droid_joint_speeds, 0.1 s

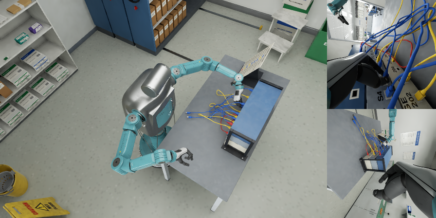R joints 100 70 -63 108 108 -64 -63, 514 -270 1190, 65 0 -76, 1 100 1, 14, tips 15 26 124, 15 68 126, 6 44 74. L joints 62 65 -57 69 128 -57 -120, 580 413 937, 61 -7 -79, 0 100 -9, 2, tips 18 -36 125, 15 -59 127, 7 -46 63. Torso joints 300. Base. Camera 734 -658 2526, -36 39 -85, 82 57 -9

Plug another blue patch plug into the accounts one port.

[0.00, 0.01, 0.00, 0.01, 0.00, 0.00, 0.00, 0.85, 0.000, 0.000, 0.000, 0.000, 0.000, 0.000, 0.000, 0.000, 0.000, 0.00, 0.01, 0.00, 0.01, 0.00, 0.00, 0.00, 1.00, 0.000, 0.000, 0.000, 0.000, 0.000, 0.000, 0.000, 0.000, 0.000, 0.000, 0.000, 0.000, 0.00]
